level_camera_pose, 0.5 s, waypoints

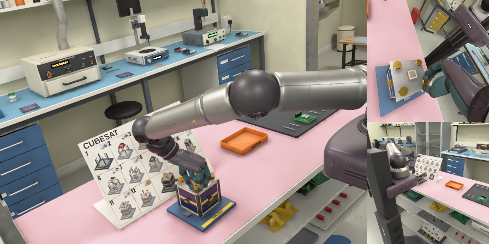R -46 596 860, 0 100 0, 100 0 -3, 11, tips 14 33 124, 24 59 124, 7 60 125, -10 43 56, -22 42 51. Base. Camera 1585, -6 41 91, 99 14 0
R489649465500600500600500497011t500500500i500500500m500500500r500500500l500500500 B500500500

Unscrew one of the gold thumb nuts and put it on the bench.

R489648465500600500574500567000t500523491i498492497m499487494 B499500500
